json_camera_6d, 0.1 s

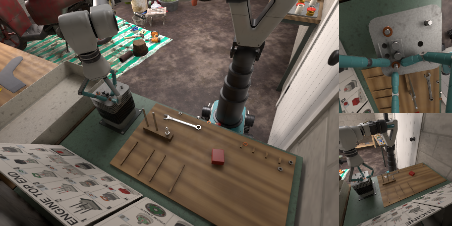R -218 -40 714, 7 62 78, 94 -29 15, 24, tips 0 -18 167, 16 9 168, -16 9 167. Base. Camera 662, -7 -62 -78
{"arm": {"position": [-0.218, -0.040, 0.714], "rotation": [-0.320, -0.729, 0.606, 0.945, -0.294, 0.146], "gripper": 0.024, "thumb": [0.000, -0.018, 0.167], "index": [0.016, 0.009, 0.168], "middle": [-0.016, 0.009, 0.167]}, "base": [0.000, 0.000, 0.000]}

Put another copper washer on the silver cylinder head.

{"arm": {"position": [-0.220, -0.049, 0.702], "rotation": [-0.320, -0.728, 0.606, 0.945, -0.293, 0.146], "gripper": 0.024, "thumb": [0.000, -0.018, 0.167], "index": [0.016, 0.009, 0.168], "middle": [-0.016, 0.009, 0.167]}, "base": [0.000, 0.000, 0.000]}
